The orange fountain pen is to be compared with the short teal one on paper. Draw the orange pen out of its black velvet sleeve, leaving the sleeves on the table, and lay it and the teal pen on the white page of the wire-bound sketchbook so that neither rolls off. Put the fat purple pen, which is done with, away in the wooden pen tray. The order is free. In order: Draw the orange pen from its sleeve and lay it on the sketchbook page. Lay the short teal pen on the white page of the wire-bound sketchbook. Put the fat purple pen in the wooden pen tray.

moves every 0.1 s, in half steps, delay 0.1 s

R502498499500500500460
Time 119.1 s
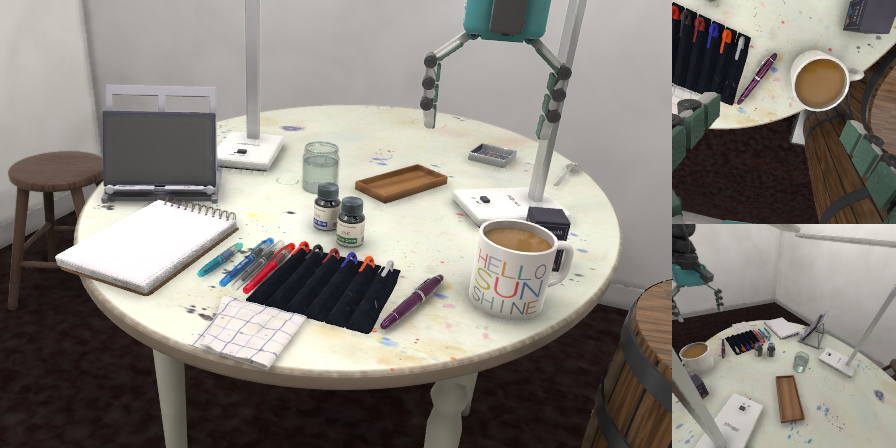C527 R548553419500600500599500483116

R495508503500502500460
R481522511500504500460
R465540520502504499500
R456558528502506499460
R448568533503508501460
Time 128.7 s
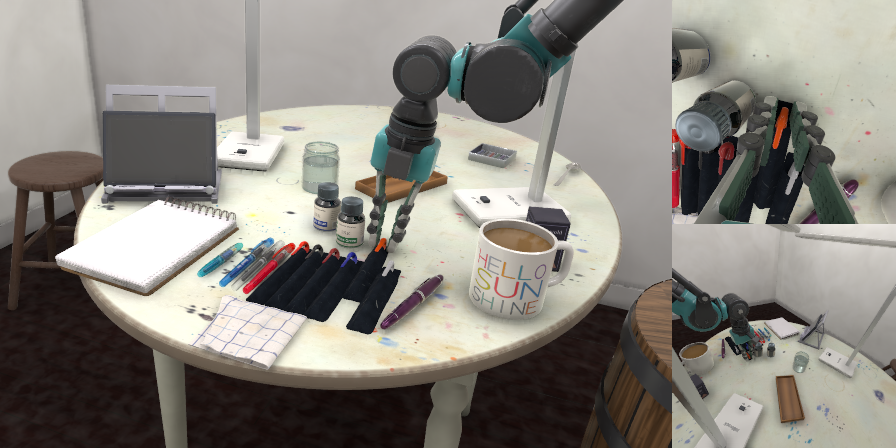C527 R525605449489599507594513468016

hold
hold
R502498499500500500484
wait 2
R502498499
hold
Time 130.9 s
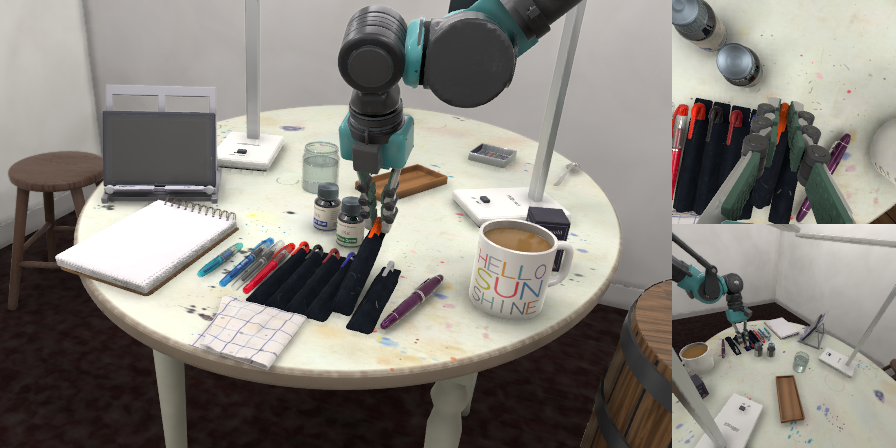C527 R522590440513593535594500466010

R509480523
R504492507
hold
hold
R507500512497500502500
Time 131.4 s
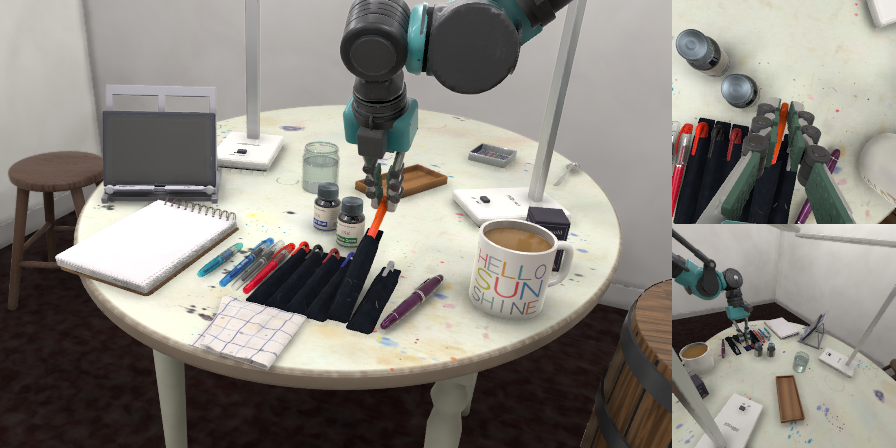C527 R523586444514591539594500466010

R513504530490500503500
R517510545484500505500
R522516557482500506500
R524516565483500507500
R525510566488500507500
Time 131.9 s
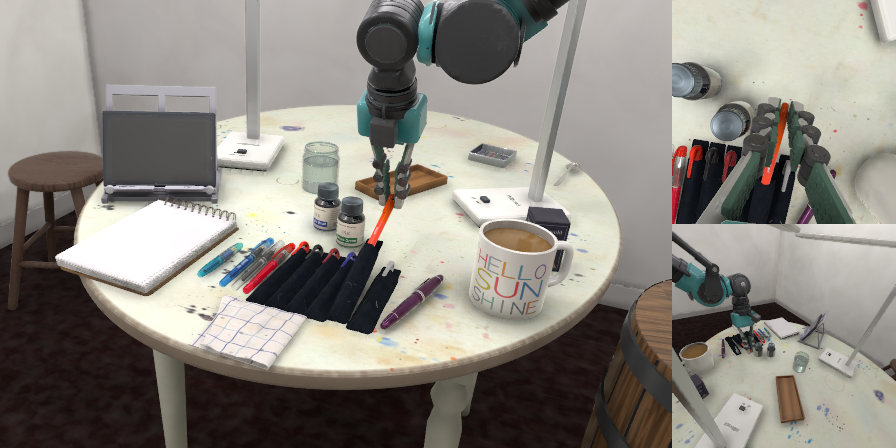C527 R528590458510596526594500465010

R523502559493500504500
R519498544497500502500
R511496523
hold
hold
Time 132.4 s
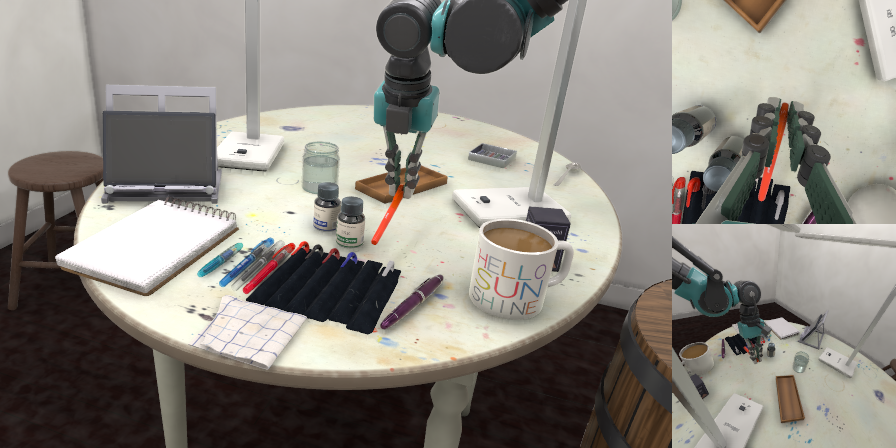C527 R532591468508597522594500465010

hold
R484474493496498500500
R464450486491498501500
R443440482489500502500
R427440482489500504500
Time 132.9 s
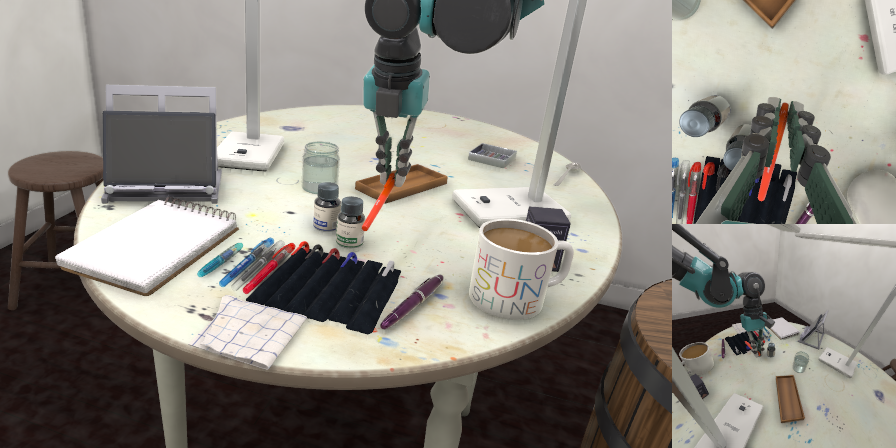C527 R524582465507598517594499466010

R411456483489500504500
R401476481491502505500
R396494484493502504500
R395506487493502504500
R395516487493502504500
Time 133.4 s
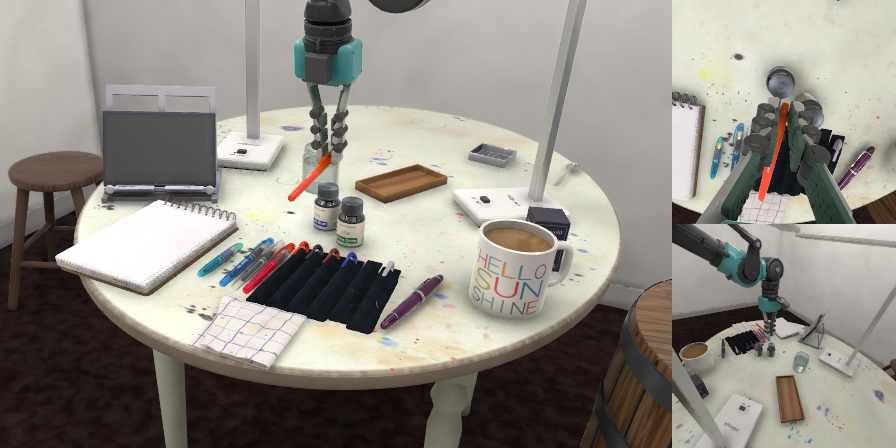C527 R497577462505599509594498465010

R398524488496502505500
R399528490498502504500
R399530490498502504500
R399534490498502504500
R400536491498504504500
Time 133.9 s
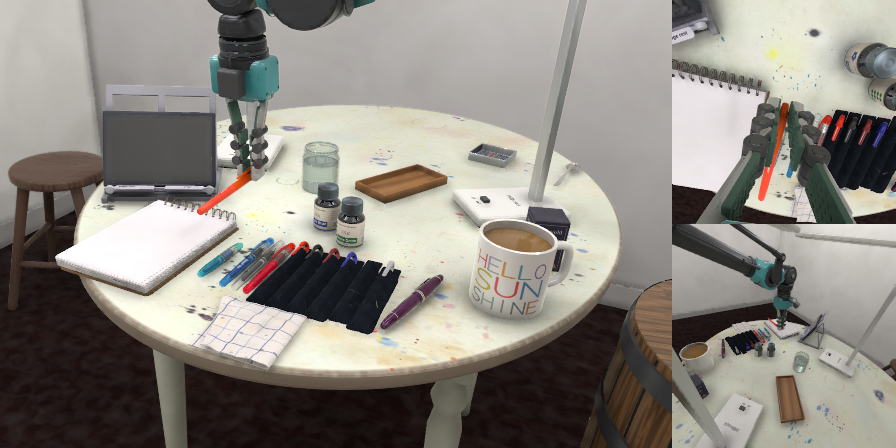C527 R468586459504600505593498463010

R403536492
R407534492498502504500
R422532493499502505500
R441528495
R463528496
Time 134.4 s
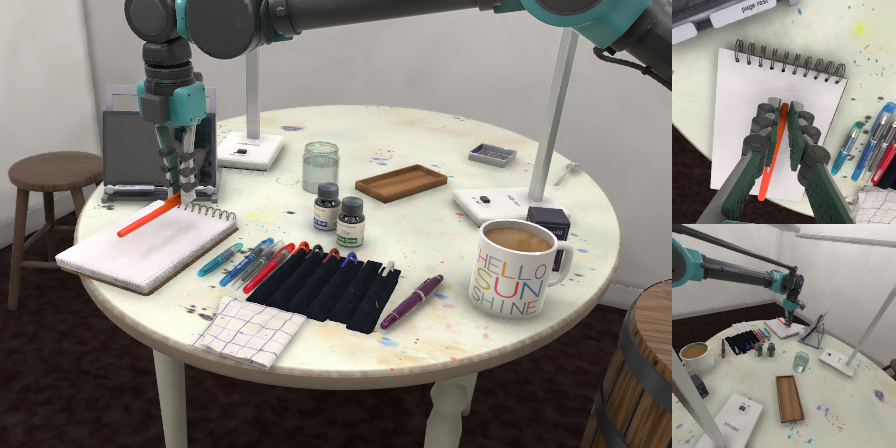C527 R445595457502600503592500461010

R482528497
R493522500
R500514500500502500512
R502506499
R502500499
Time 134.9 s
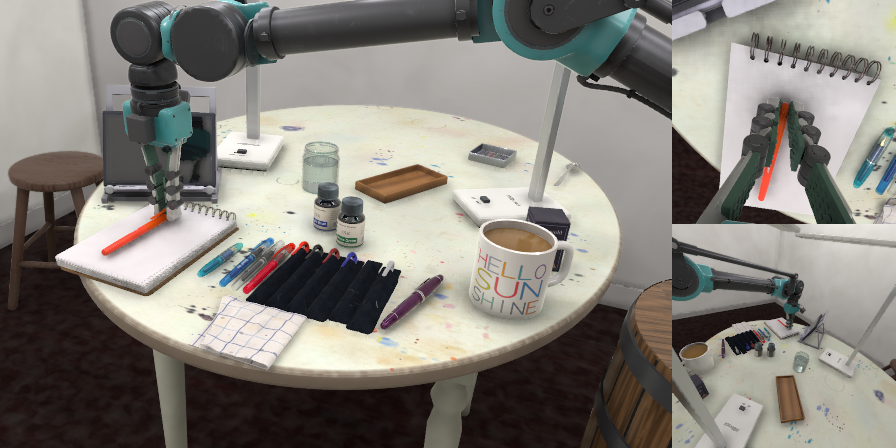C527 R443601457502600504592500460010

R502498499
hold
hold
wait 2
R502478499
R504462495
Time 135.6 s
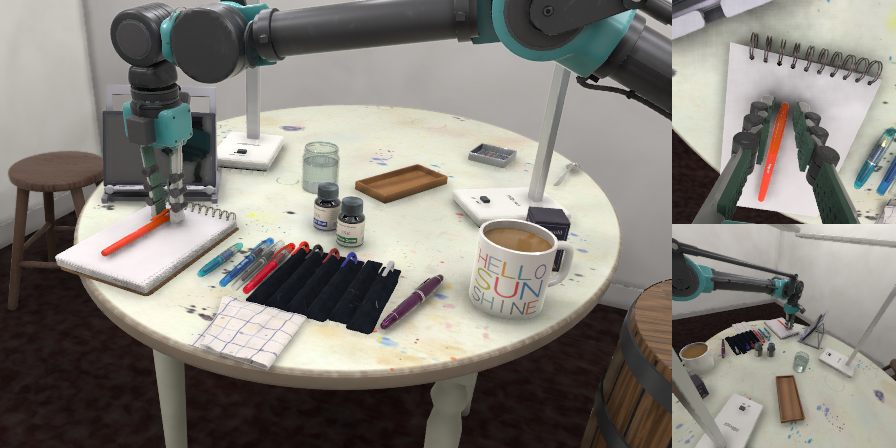C527 R443601457502600504592500460022

R514464487498500501500
R525474476
R540482461498502501500
R554490445
R562494436498504501500
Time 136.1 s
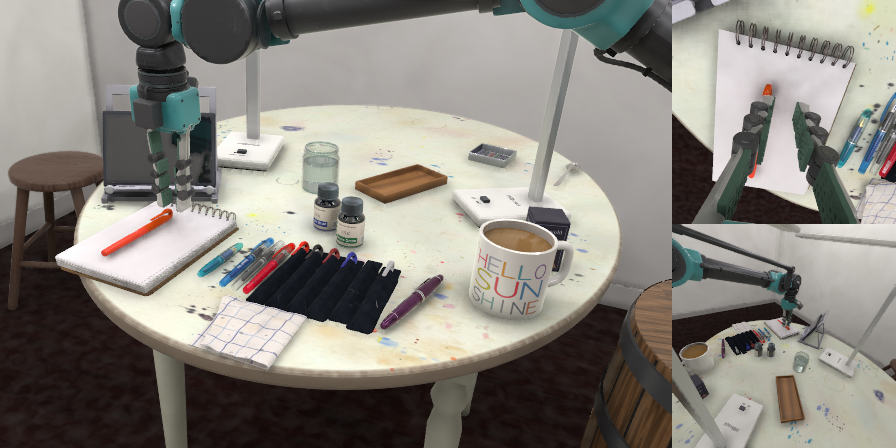C527 R449594451501600502591500459022

R565494432
R560494440497504499500
R551496449
R537506464497502499500
R525512476
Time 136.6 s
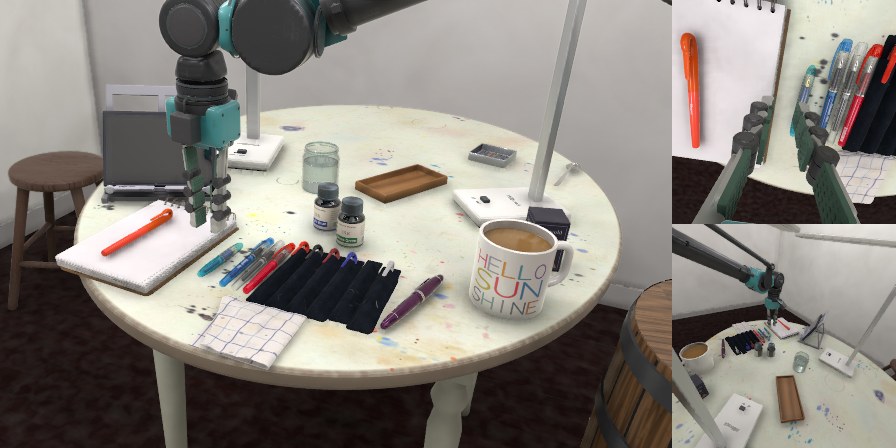C527 R465594435500600501590501457022

R512508486
hold
hold
hold
R502514499500498500500
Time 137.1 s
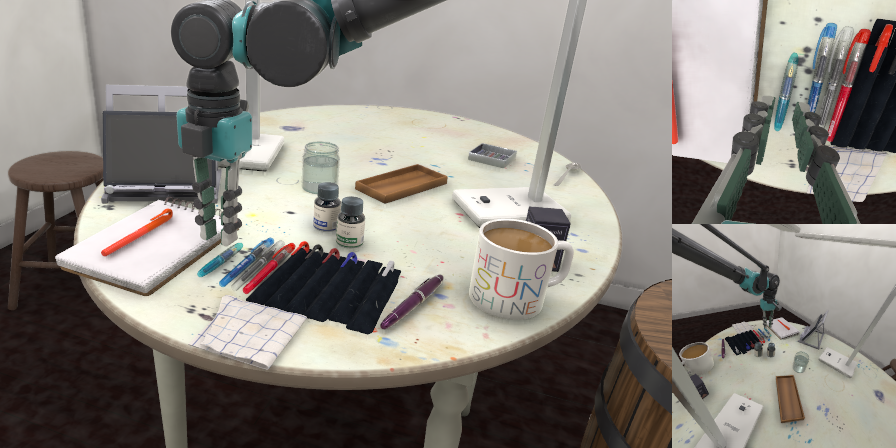C527 R467596432500600500590500457022

R503530498500496500500
R502532499500496500500
R501528497
R502520499
R502512499
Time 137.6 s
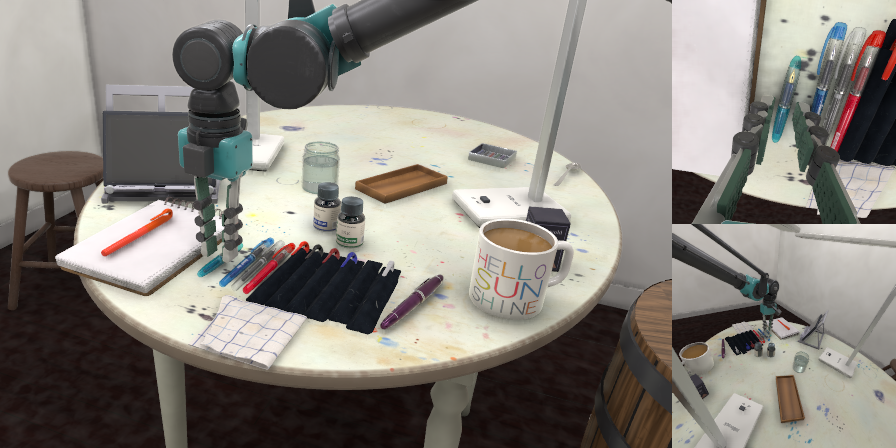C527 R467604432500600500591500459022

hold
R502500499
R502498499500500500486
hold
R502498499
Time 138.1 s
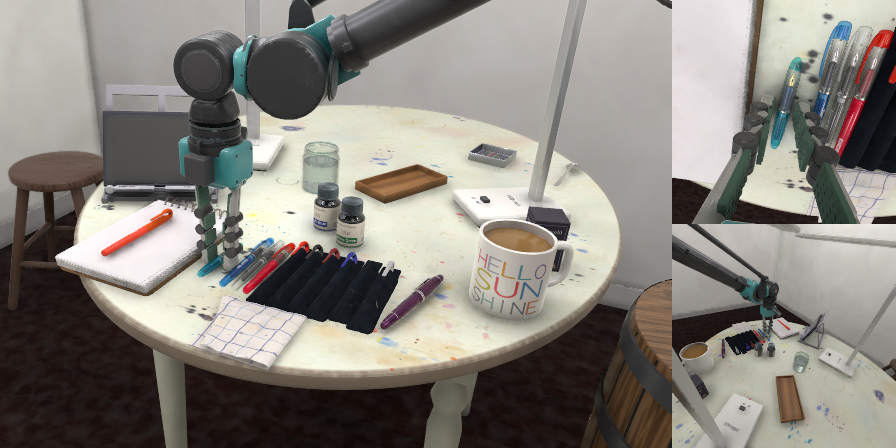C527 R467605432500600500591500459022

hold
hold
hold
hold
hold
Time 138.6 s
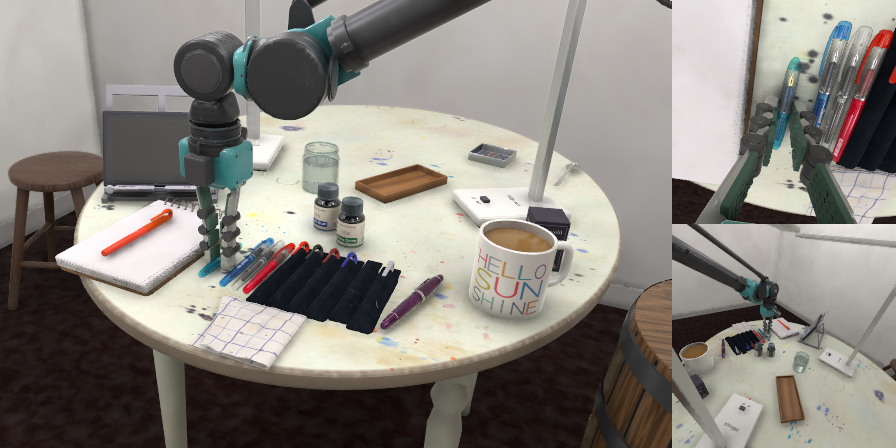C527 R467605432500600500591500459013

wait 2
R500478500
R496460500
R483458503
R466466509
R446478515500498500500
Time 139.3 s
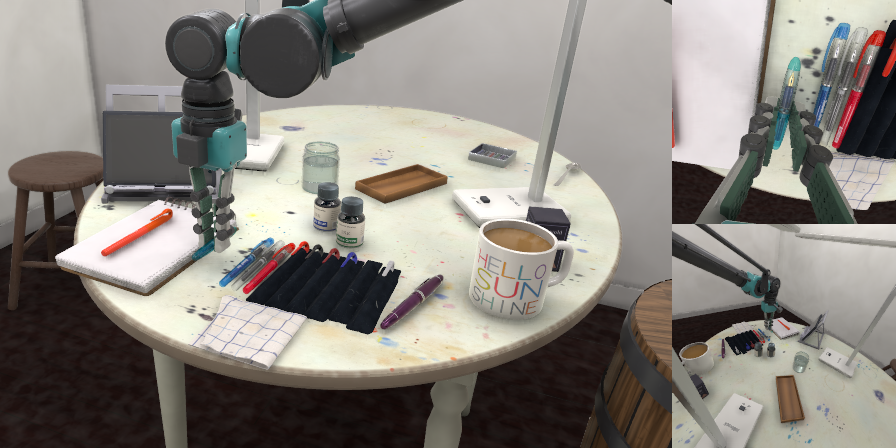C527 R463598433501600500591499459013

R432488519501496502500
R436498517
R448506514
R464512510
R478516506
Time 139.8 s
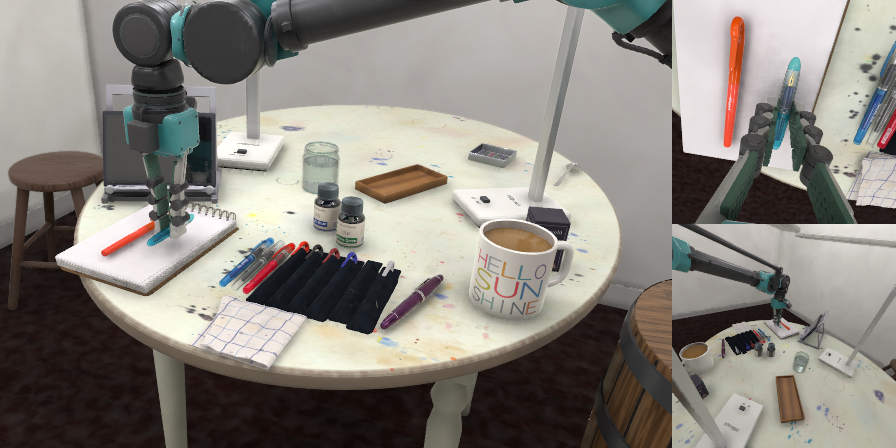C527 R447598438500600500592500460013

R489516502
R497512499500498500510
R502506499
R502502499
hold
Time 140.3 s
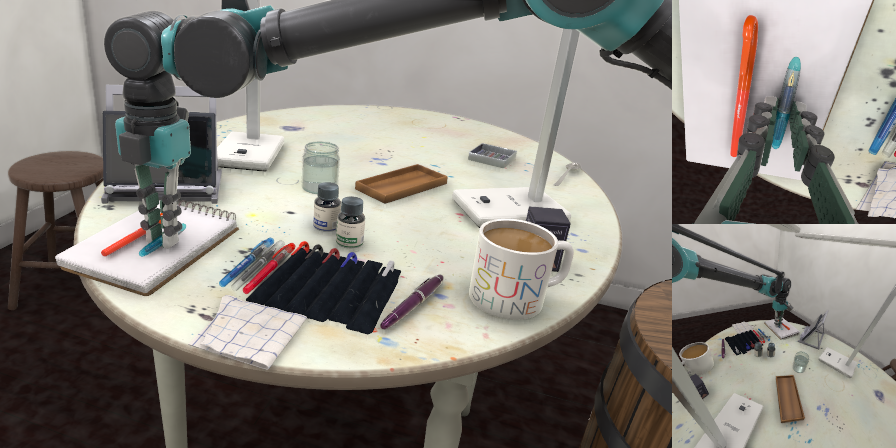C527 R446602438500600500592500461023

hold
hold
hold
hold
hold
R503476498500500500506
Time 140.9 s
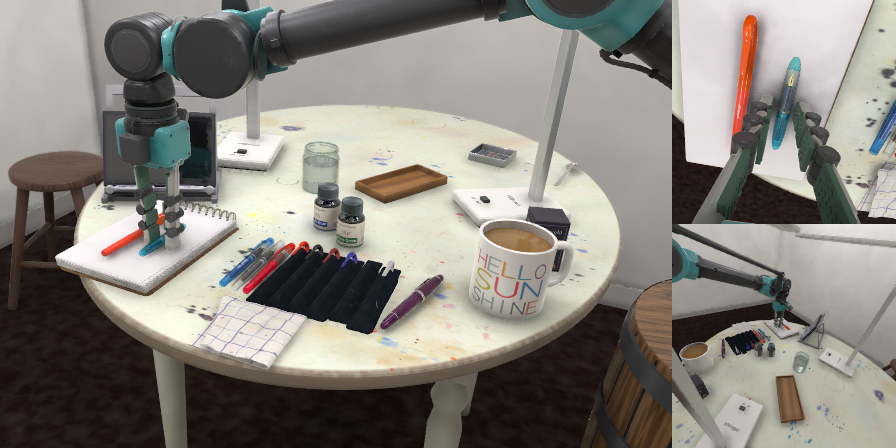C527 R446602438500600500592500461023

R508458498
R524462493502502499500
R543476486506504499500
R566486478508506498500
R585492471509506495500
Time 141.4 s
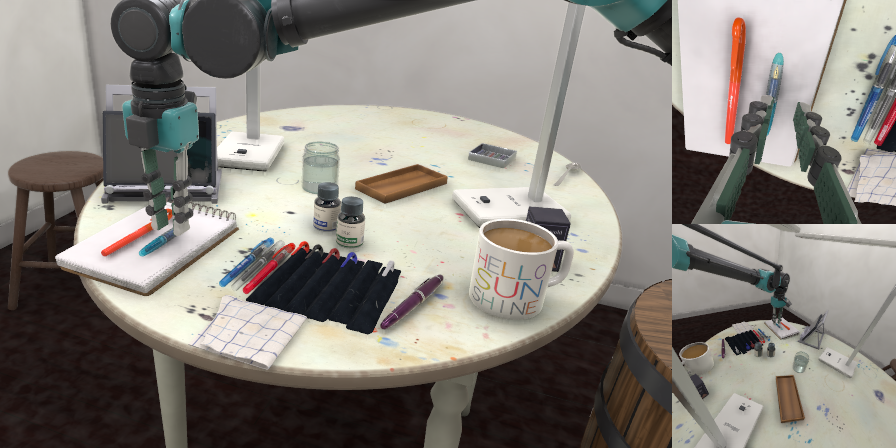C527 R452595436501600503591500459029

R597494468512508493500
R604494467512508493500
R604494464511508491500
R605494466511510491500
R605494466511510491500
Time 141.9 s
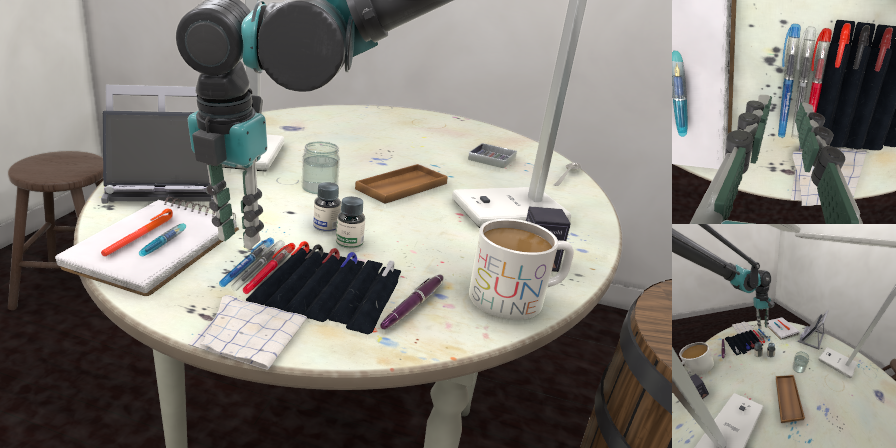C527 R480594427507599513588500452029

R605494466513508490500
R604494464513508490500
R604494464511508491500
R605494466511508491500
R601494466511510491500
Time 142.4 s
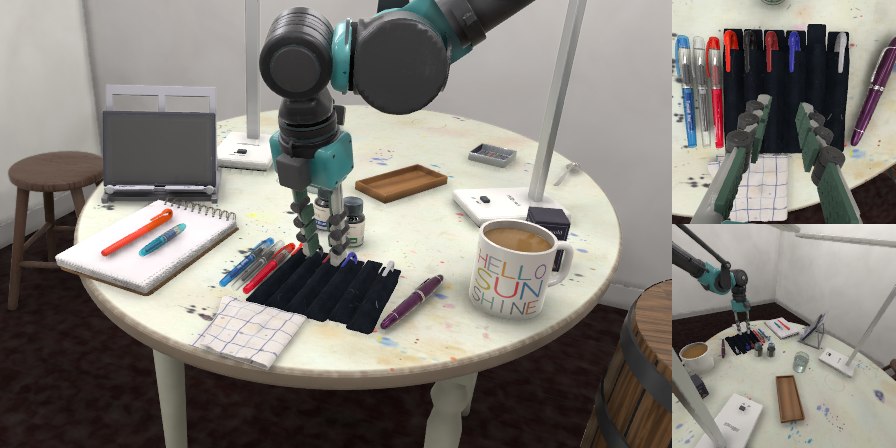C527 R508593417515596523584500446029

R593496469509508492500
R580498474509506492500
R558504480508506493500
R539512487
R519510493502502499500
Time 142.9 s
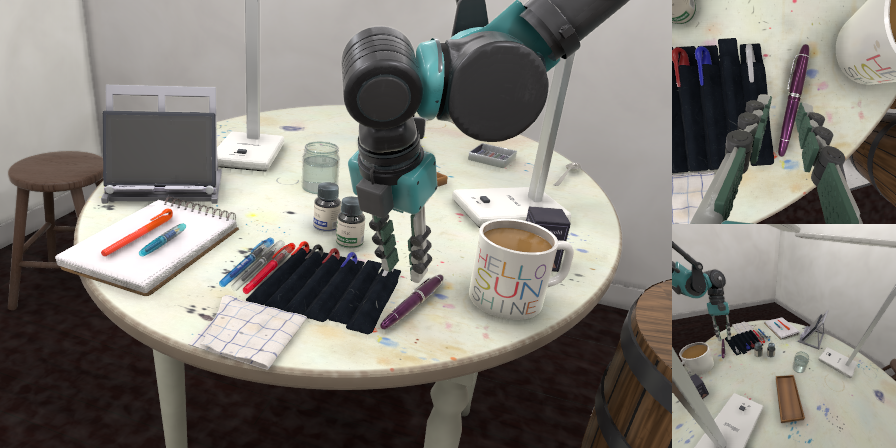C527 R529594410522593530581500441029

hold
hold
hold
hold
R503514498
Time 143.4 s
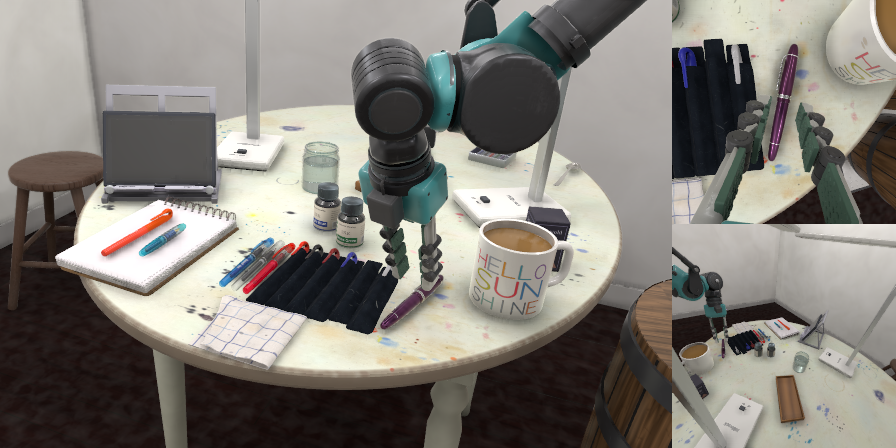C527 R531595410522593530580500440029

R503530498
R502532499500502500500
R502528499
R502520499
R501514497
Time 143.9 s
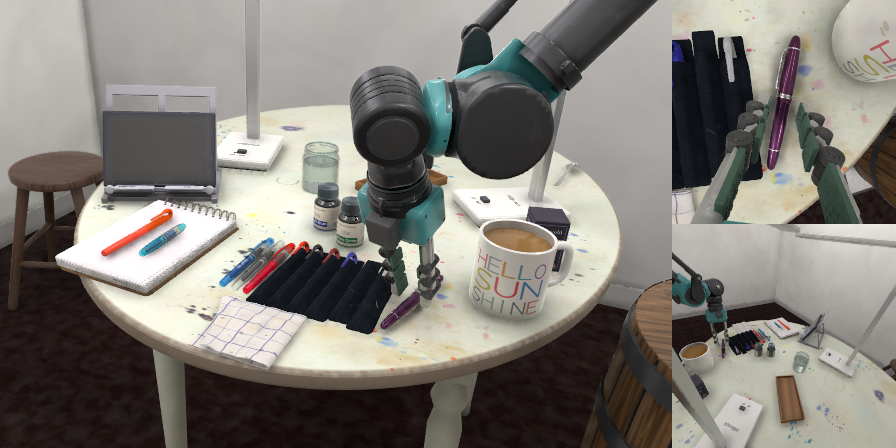C527 R531603410523593530580500440029

R501506497
R502500499
R503498501498500501479
hold
R502498499500500500500
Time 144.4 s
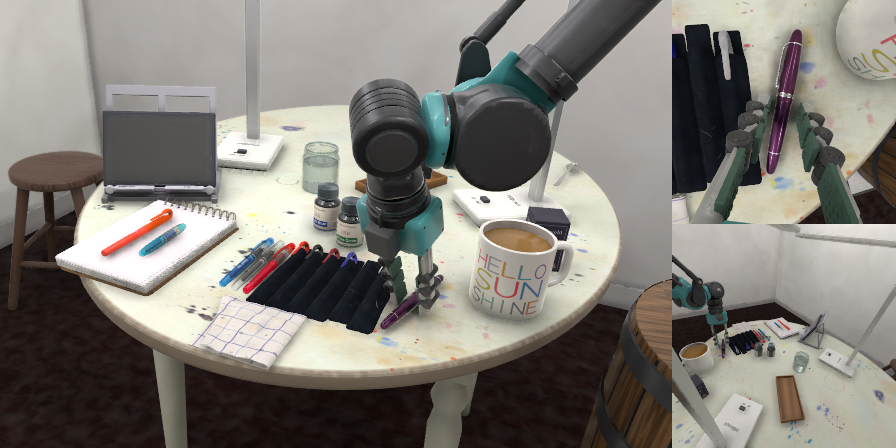C527 R531604410522593530580500440029

hold
hold
hold
hold
hold
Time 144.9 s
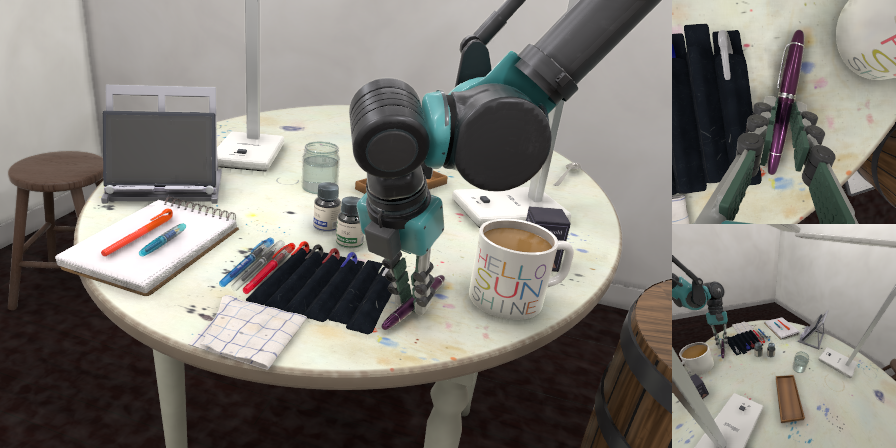C527 R531604410522593530580500440016

hold
hold
R501478502
R502460508
R505460527
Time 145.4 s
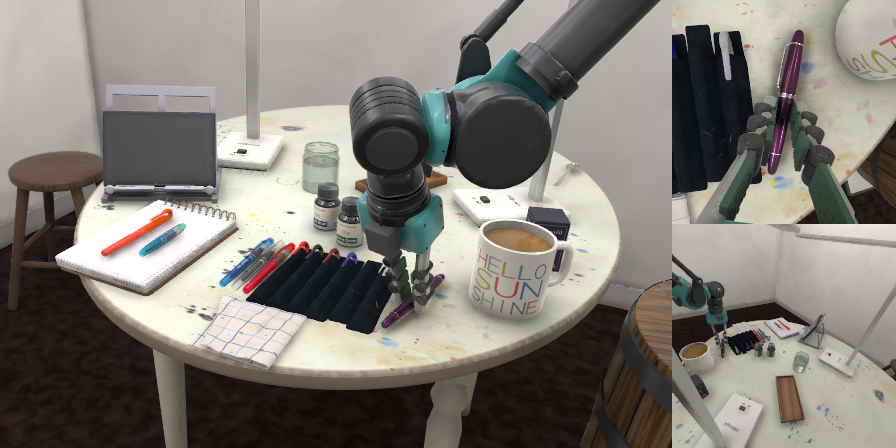C527 R531602410523593530580500440015

R506468550500502500500
R508476574500504500500
R511480593503504501500
R511482602503506501500
R511486605503506501500
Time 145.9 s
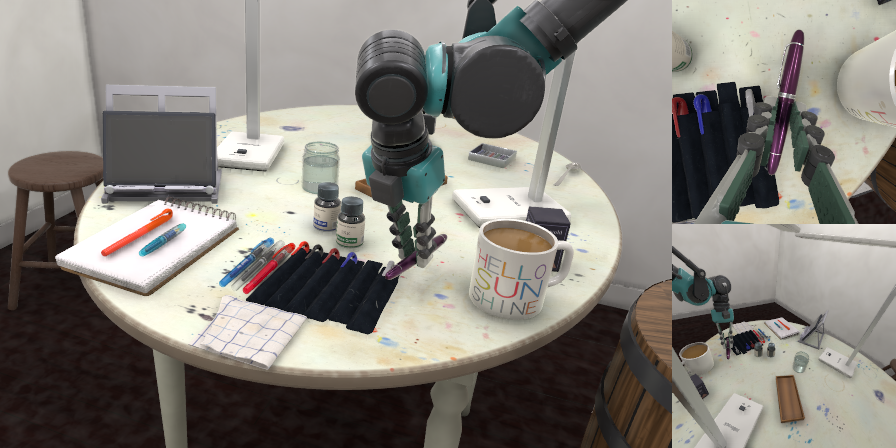C527 R533595429523593529578500437015

R509490606503506501500
R509494606502504499500
R509496606502504499500
R507496607503506501500
R504498606503506501500
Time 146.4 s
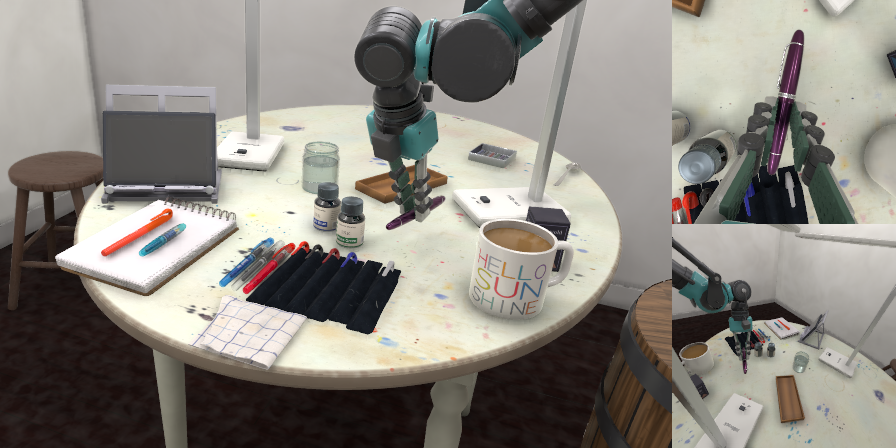C527 R536593459525593527574500433015

R504500606503506501500
R502500606503506501500
R500500607503506501500
R499500605503506501500
R500500602503504501500
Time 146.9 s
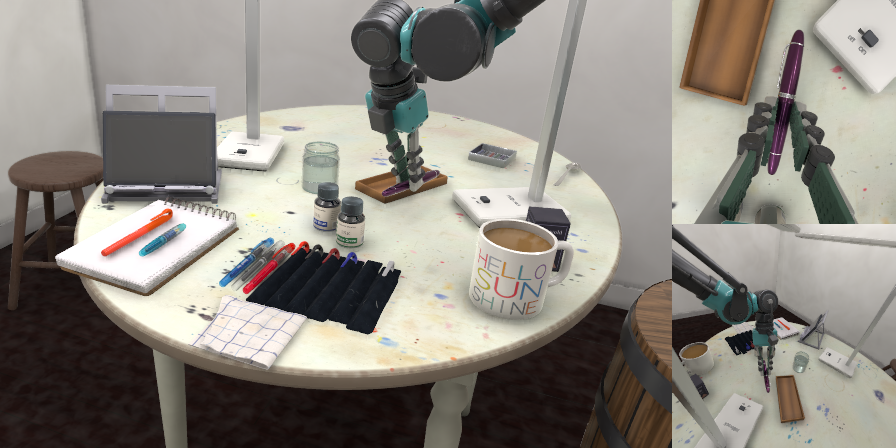C527 R536594489526593526570500428015

R500502588503504501500
R499504570501504502500
R500512547
R500520528502502499500
R499512510
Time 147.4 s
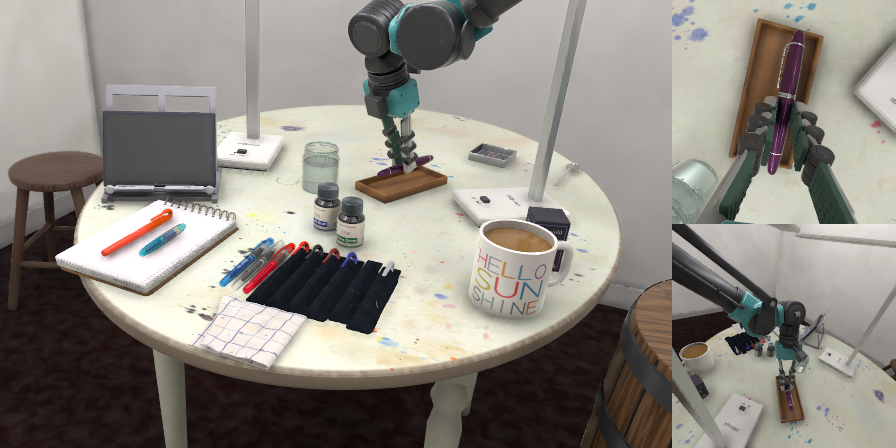C527 R536596508527593525567501426015

hold
hold
hold
R502498499
R502498499501504502500
R500498500501510502500
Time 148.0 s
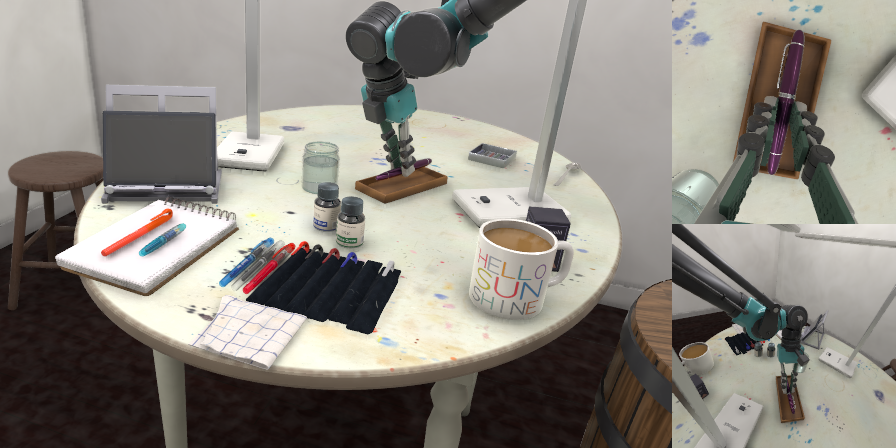C527 R536598509527593526567501425015

R499500498500518500500
R497504499500526500500
R497504499500526500500
R499502498500524500500
R500502500500518500500
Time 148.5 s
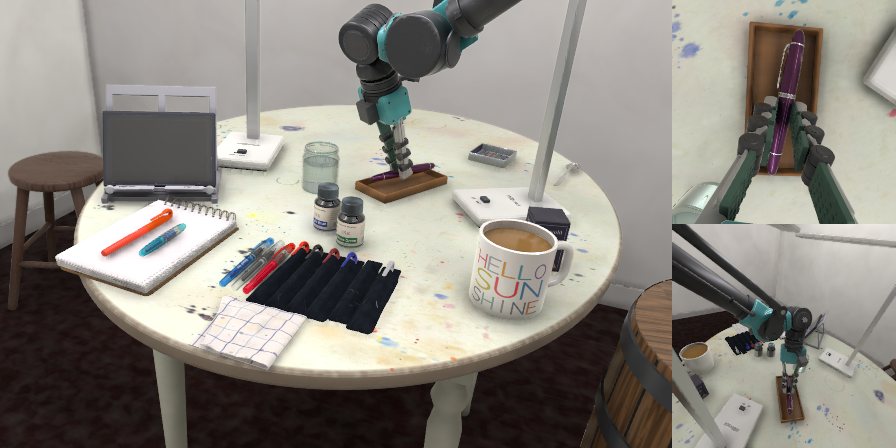C527 R535599509532593520550501414015

R500508500500512500500
R499512498500508500500
R499512498
R502510499500500500510
R502504499500500500506
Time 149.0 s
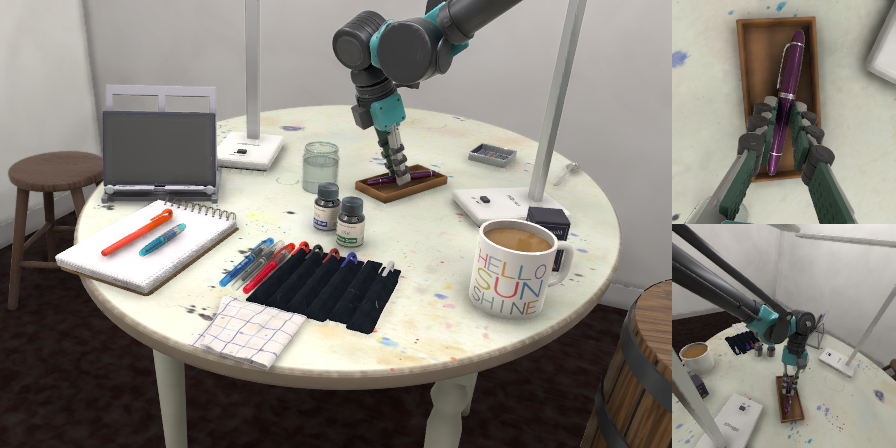C527 R535603510533593517543501410015

hold
hold
hold
hold
hold
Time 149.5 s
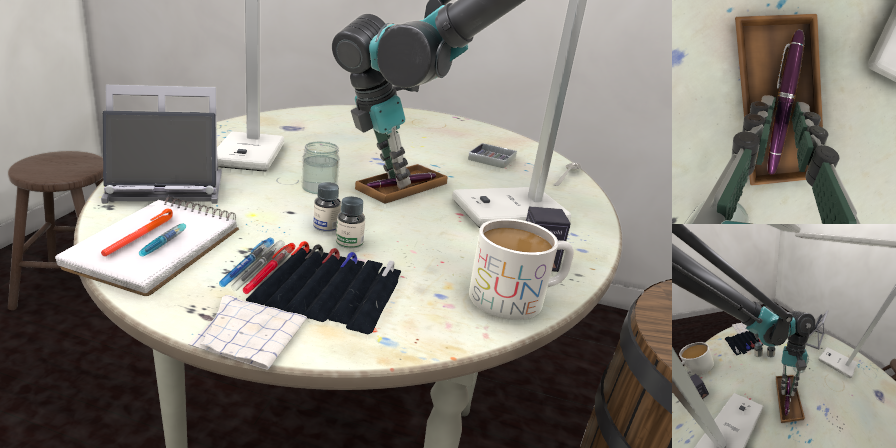C527 R535603510533593517543501410021

hold
R503482498
R505466497
R509456492
R514452487
R516458484
R517466485
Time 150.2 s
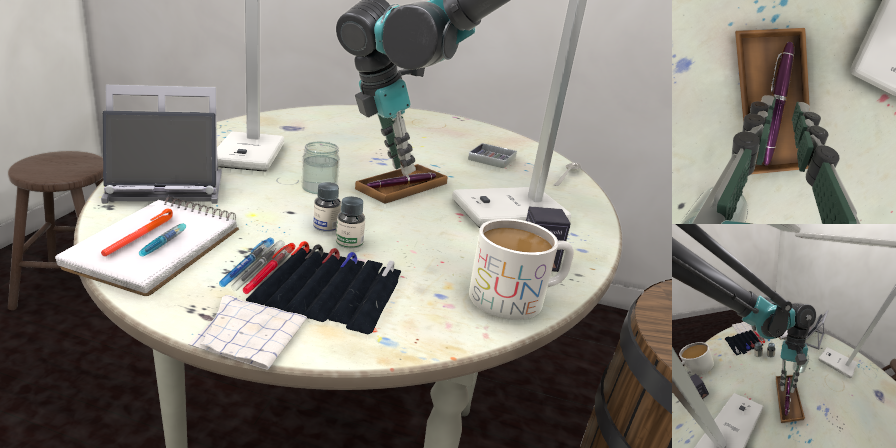C527 R537594508533593517543501410021

R513480490
hold
hold
hold
R505490485500500500529
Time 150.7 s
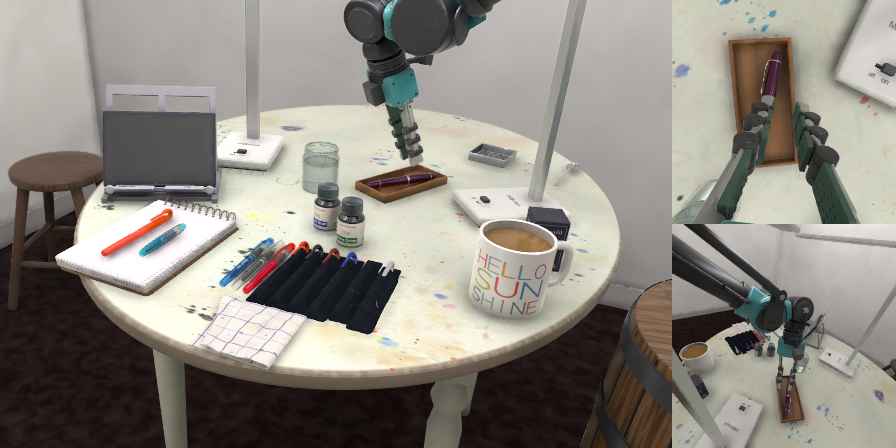C527 R539591506533593517543501410021

R512482470
R519474457
R521470448
R521468446
R521470448
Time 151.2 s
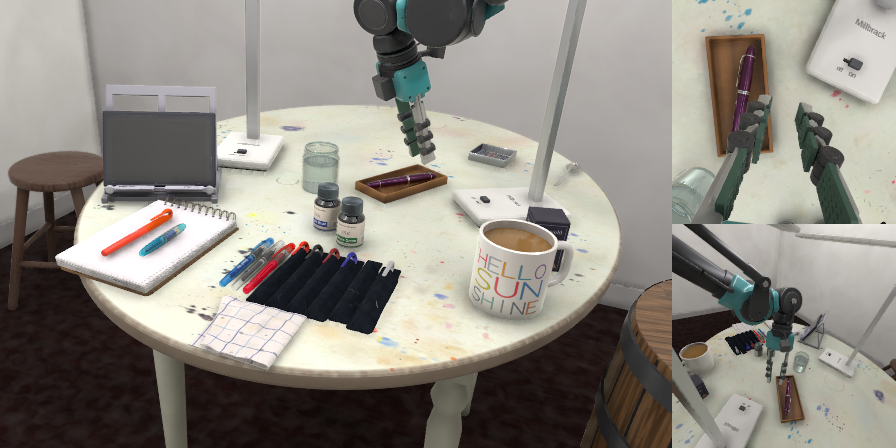C527 R543584495533593517543501410039

R516476456
R513480467
R509488483
hold
R501498497
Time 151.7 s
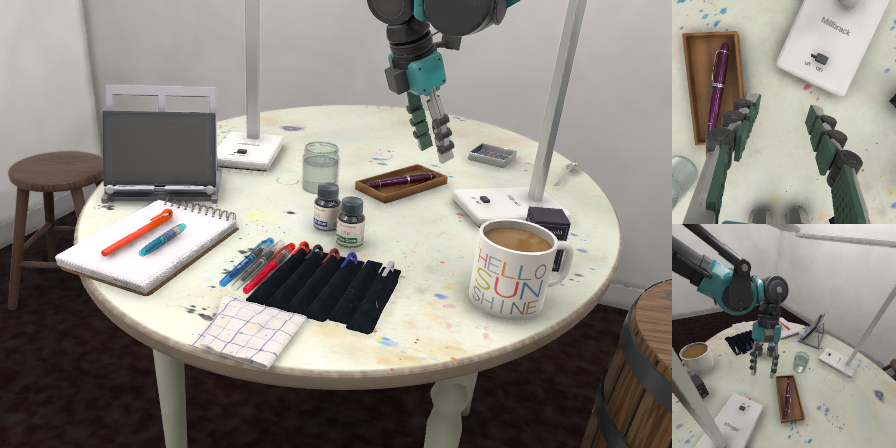C527 R546581488533593517543501410050

hold
hold
hold
hold
hold
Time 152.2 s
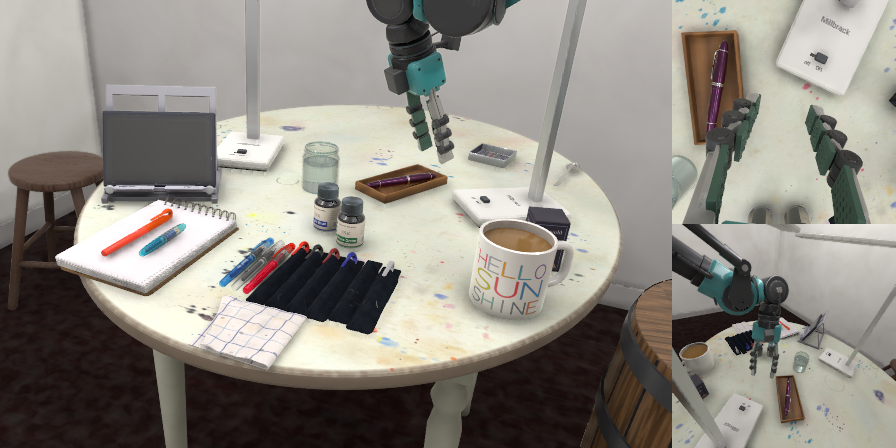C527 R546581487533593517543501410050

hold
hold
hold
hold
hold
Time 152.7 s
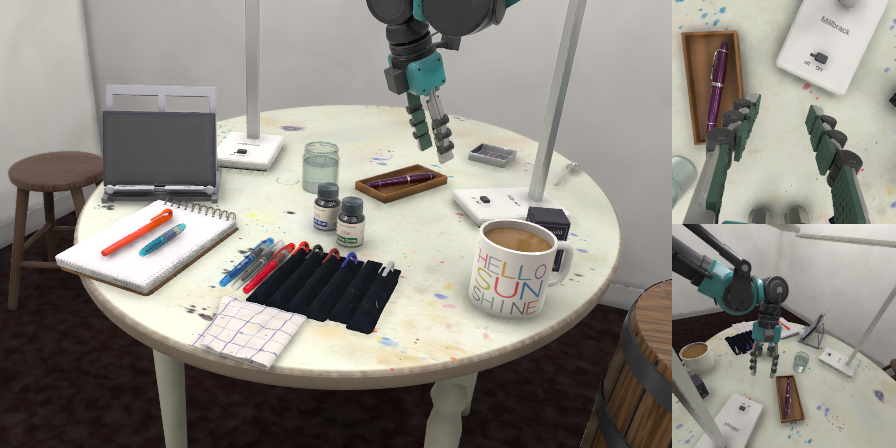C527 R546581487533593517543501410050

done
